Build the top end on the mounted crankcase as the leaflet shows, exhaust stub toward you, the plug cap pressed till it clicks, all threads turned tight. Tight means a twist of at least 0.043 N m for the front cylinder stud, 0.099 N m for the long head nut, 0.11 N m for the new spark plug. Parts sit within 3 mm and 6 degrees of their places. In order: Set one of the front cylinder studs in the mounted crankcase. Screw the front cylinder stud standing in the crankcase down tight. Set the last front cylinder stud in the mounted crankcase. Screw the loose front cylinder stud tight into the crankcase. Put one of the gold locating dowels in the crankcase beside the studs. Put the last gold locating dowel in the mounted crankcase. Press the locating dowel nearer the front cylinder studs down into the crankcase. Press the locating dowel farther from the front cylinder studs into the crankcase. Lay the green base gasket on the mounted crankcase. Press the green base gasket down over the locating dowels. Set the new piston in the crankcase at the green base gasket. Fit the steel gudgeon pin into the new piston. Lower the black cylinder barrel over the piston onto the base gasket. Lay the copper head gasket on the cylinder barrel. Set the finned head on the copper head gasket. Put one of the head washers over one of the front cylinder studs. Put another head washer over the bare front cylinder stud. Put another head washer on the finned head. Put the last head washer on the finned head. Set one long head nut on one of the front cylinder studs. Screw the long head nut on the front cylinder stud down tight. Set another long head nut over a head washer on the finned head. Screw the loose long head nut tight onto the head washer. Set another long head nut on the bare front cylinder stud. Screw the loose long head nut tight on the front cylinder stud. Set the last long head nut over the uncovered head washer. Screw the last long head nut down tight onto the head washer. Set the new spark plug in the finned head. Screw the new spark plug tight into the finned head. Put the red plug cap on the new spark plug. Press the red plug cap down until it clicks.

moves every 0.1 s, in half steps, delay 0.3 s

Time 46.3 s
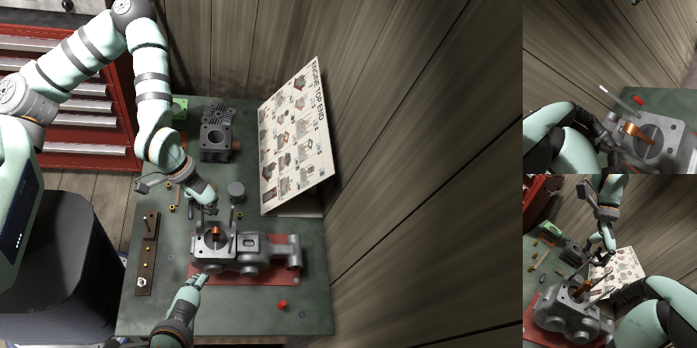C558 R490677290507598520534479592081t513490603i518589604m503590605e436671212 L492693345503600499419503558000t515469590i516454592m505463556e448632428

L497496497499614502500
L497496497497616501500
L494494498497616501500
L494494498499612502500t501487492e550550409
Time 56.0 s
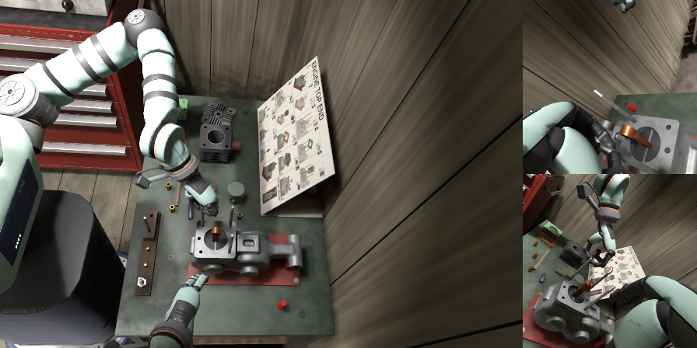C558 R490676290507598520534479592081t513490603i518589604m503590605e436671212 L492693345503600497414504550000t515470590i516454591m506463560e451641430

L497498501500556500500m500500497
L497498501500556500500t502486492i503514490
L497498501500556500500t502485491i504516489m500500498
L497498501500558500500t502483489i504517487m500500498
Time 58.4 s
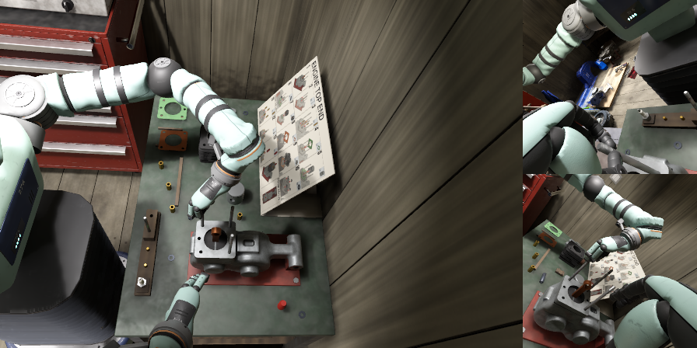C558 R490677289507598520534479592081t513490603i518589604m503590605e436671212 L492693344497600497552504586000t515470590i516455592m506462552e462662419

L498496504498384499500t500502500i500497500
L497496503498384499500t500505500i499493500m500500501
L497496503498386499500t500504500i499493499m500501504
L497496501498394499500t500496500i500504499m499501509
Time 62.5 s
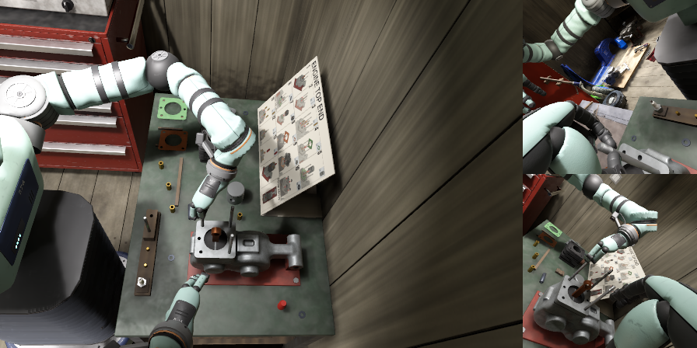C558 R490676290507598520534479592081t513490603i518589604m503590605e436671212 L492693344499600497523503597000t514470590i516454592m505462553e458661428

L497496503498386499500t500504500i499493499m500501505
L497496501498394499500t500496500i500504499m500501509
L497494501499434497500t500496500i500505499e502454470
L500496500499476497500m500500505
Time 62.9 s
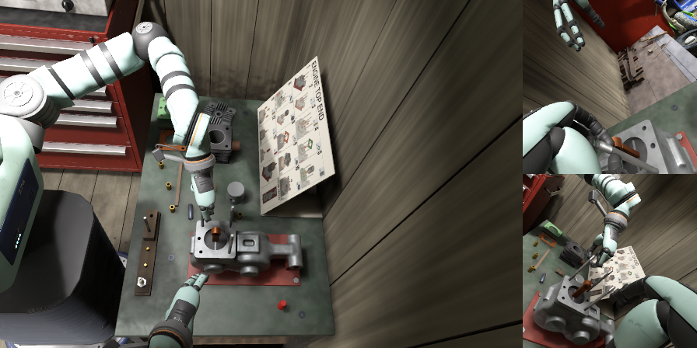C558 R490676290507598520534479592081t513490603i518589604m503590605e436671212 L492693345502600498440503580006t514474590i515448592m505462553e451647433

L499498502t500497500i500505500
Li500505500
Lt500502500
Lt501498498i501503498
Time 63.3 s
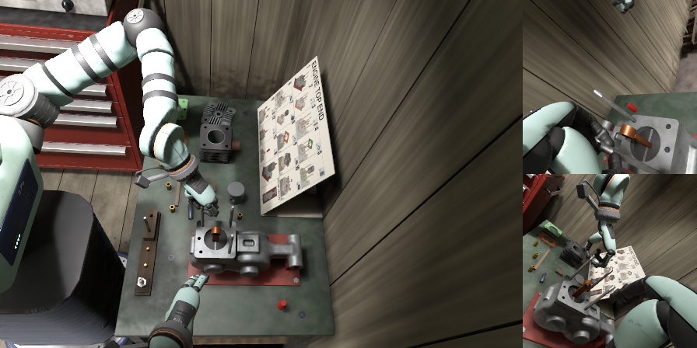C558 R490677289507598520534479592081t513490603i518589604m503590605e437671212 L492693345504600498414504550001t514471590i515452591m505464562e451641430

Lt501491494i502509493m500500498
Lt503483490i504515488m500500497
Lt502483490i503516488
L496496500500504500500t502482490i503517488m500500497
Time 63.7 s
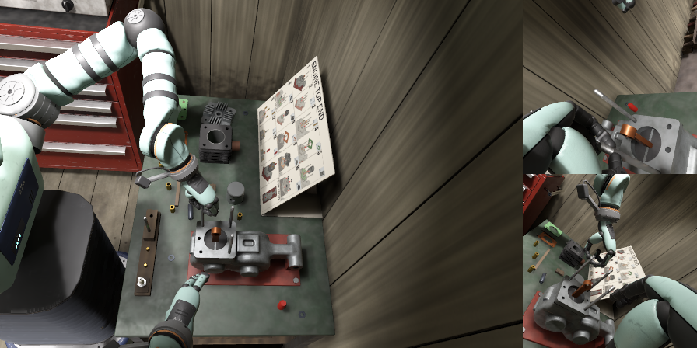C558 R490677290507598520534479592081t513490603i518589604m503590605e436671212 L492693345504600498414504550000t515471590i516454592m505464562e451641430

L497496501500524500500m500500497
L497496501500546500500t503482489
L497498501500554500500i504517487m500500497
L497498501500556500500
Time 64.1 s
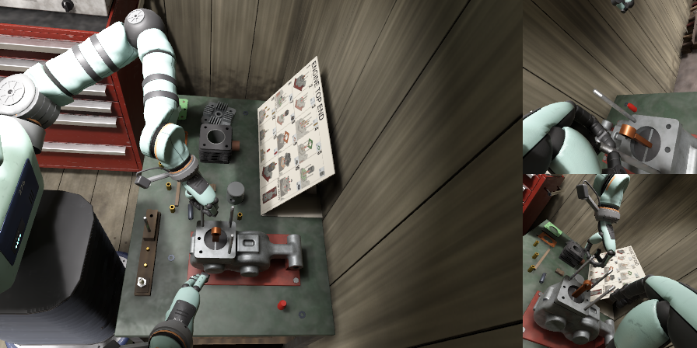C558 R490676290507598520534479592081t513490603i518589604m503590605e436671212 L492693345504600498416504554000t514470590i516454592m505463559e451642431

L497498501500558500500
L497498501500558500500i504518486m500500498
L497498501500558500500
L497498501500558500500
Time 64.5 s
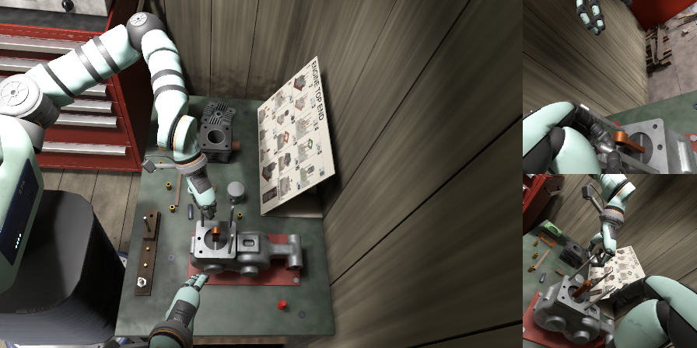C558 R490676290507598520534479592081t513490603i518589604m503590605e436671212 L492693344502600497444504583000t514470590i516454592m505463555e451649434

L497498501500558500500
L496498500501556498500m500499499
L496498500501556498500
L496498500500558500500
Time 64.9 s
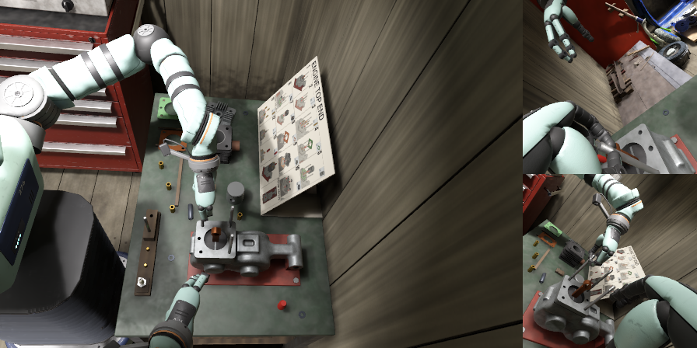C558 R490676290507598520534479592081t513490603i518589604m503590605e436671212 L492693344500600496485504599000t515469590i516454592m505463554e455656432

L497498501500558500500
L496498500500556500500
L496498500501556498500
L497498503501552498500
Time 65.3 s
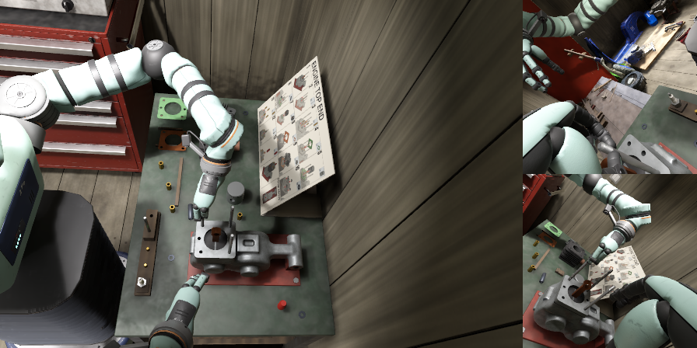C558 R490677290507598520534479592081t513490603i518589604m503590605e436670212 L492693344498600496528504596000t515469590i516454592m505462553e460661424

L497498503501532498500
hold
hold
L497498503500500500500
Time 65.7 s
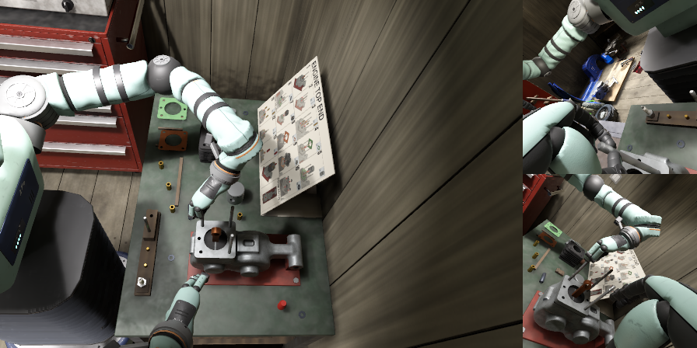C558 R490677289507598520534479592081t513490603i518589604m503590605e436670212 L492693344497600496563504577000t515470590i516454592m505462553e463662416

hold
L497498503500474500500t501490495i502510494
L498498504502426501500t500499500i500501500
L498498504500394500500t500501500i500499500
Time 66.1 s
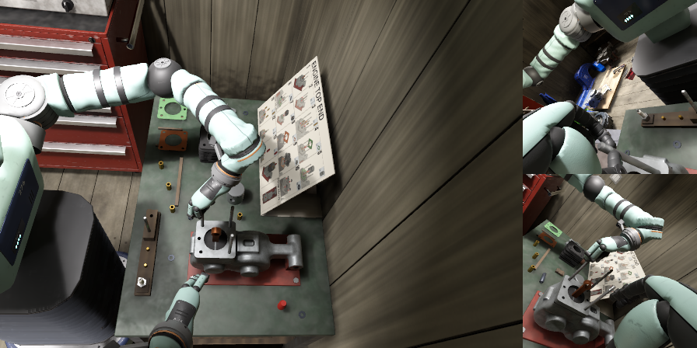C558 R490677289507598520534479592081t513490603i518589604m503590605e436671212 L492693344497600496565504576000t515470590i516454592m505462553e463662415

L499498506499386497500t500502500i500498500
L499498506498386499500t500503500i500497500
L498496504498384499500t500503500i500497500
L497496501498384499500t500505500i499493499m500501503
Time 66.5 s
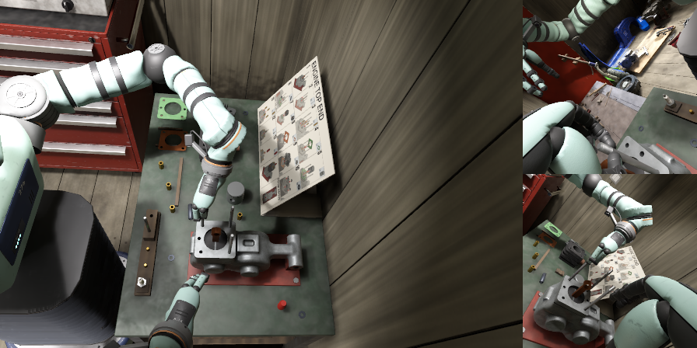C558 R490676290507598520534479592081t513490603i518589604m503590605e436671212 L492693344500600497502503600001t514471590i516453592m505462553e456659430

L496496500498386499500t500503500m500501506
L497494501497412497500t500494500i500505499m500501509
L499494502497458497500t500495500i500505500
L497496501499488497500
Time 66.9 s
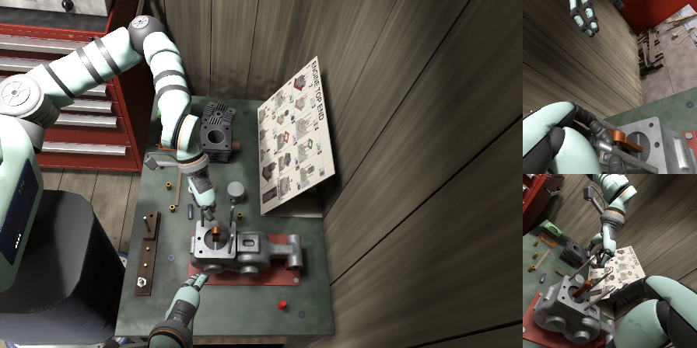C558 R490676290507598520534479592081t513490603i518589604m503590605e436671212 L492693345502600498425503566007t514475590i515446592m505463555e451645432

Lt500497500i500505500
L499496502t500503500
Li500503500
Lt501495497i501506496m500500499
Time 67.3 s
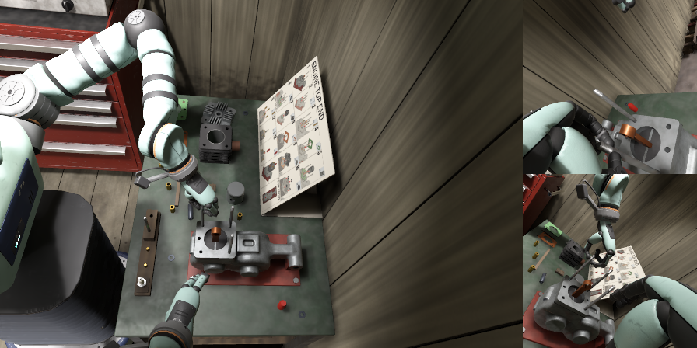C558 R490677290507598520534479592081t513490603i518589604m503590605e437671212 L492693345504600498414505550000t514470591i515452592m505464562e451642430

Lt502486492i503512491m500500498
Lt502484491i503514489m500500497
Lm500500497
L497496503500514500500t502484491i503515490m500500497
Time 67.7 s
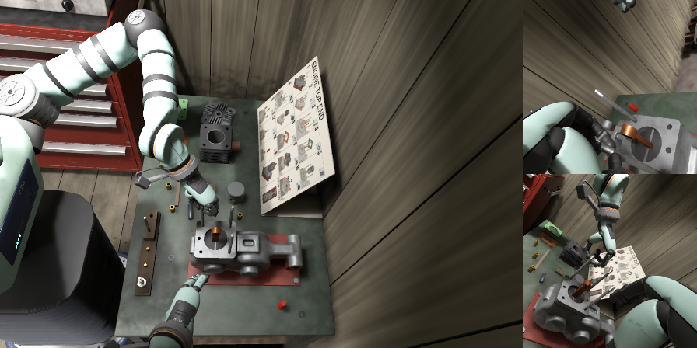C558 R490677290507598520534479592081t513490603i518589604m503590605e436671212 L492693345504600498414505550000t515470590i516455591m505464561e452642430

L496496500502536501500m500500497
L496496500500552500500i503516489
L497498501500558500500t502483489i503517487m500500497
L497498501500558500500t503482488i504518486
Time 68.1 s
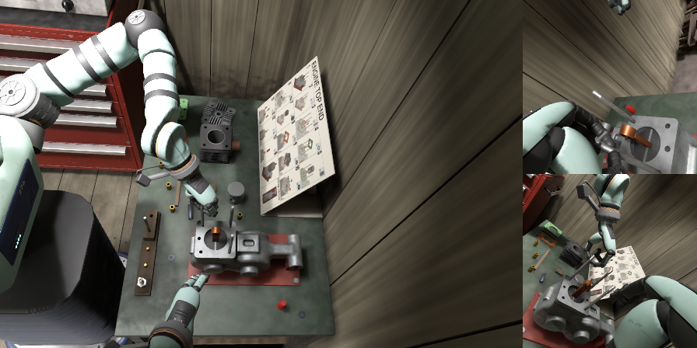C558 R490676289507598520534479592081t513490603i518589604m503590605e436671212 L492693345504600498421504561000t515469590i516454592m506464558e451643432

L496498500500556500500m500500498
L496498500500556500500m500499498
L496498500500558500500
L496498500500558500500
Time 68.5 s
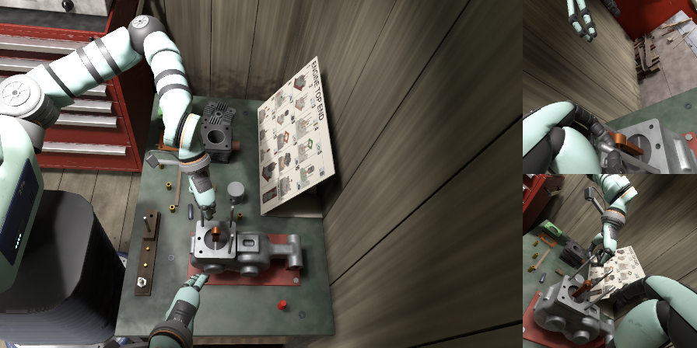C558 R490677290507598520534479592081t513490603i518589604m503590605e436671212 L492693344502600497454504589000t515469590i516454592m506464555e452650434

L496498500500558500500
L496498500500558500500
L496498500500556500500
L495498502501556498500
